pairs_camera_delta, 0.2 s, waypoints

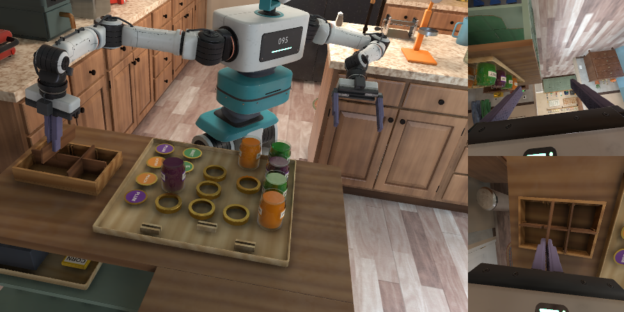R -502 -29 1129, -23 79 56, 94 33 -8, 4. L 396 -101 1292, -12 87 -49, 99 12 -3, 128. Base. Camera 1636, 8 -84 -54

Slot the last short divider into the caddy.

R: position x=-18 y=-3 z=+11 rotation rx=+0.3 ry=-3.2 rz=-1.3 grip=-4 | L: position x=+0 y=+0 z=+0
